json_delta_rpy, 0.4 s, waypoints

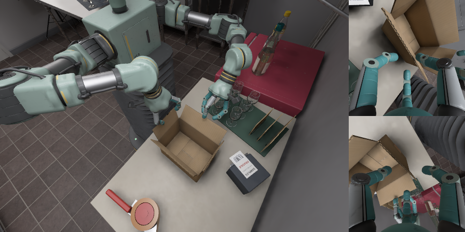R 396 -195 242, 1 21 -98, -35 92 19, 75, tips 0 -45 146, 39 22 147, -39 23 146. L 528 -78 195, -6 -61 -79, -7 -78 62, 45, tips 0 30 147, 26 -15 147, -27 -15 147. Base. Camera 667 -441 754, -37 41 -83, 80 60 -6

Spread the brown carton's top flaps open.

{"right": {"position": {"x": 0.5, "y": 0.6, "z": 0.8}, "thumb": {"thumb_x": 0.0, "thumb_y": 0.1, "thumb_z": 0.0}, "index": {"index_x": 0.5, "index_y": 0.2, "index_z": 0.0}, "middle": {"middle_x": -0.4, "middle_y": -0.3, "middle_z": -0.1}}, "left": {"position": {"x": -2.0, "y": -17.4, "z": -11.4}, "rotation": {"roll": 2.0, "pitch": -0.2, "yaw": 0.0}, "grip": 0.22, "thumb": {"thumb_x": 0.0, "thumb_y": -8.0, "thumb_z": 0.0}, "index": {"index_x": -6.3, "index_y": 4.4, "index_z": 0.0}, "middle": {"middle_x": 7.5, "middle_y": 4.2, "middle_z": 0.0}}, "base": {"forward": -0.2, "left": -0.1, "turn_left": 0.0}}
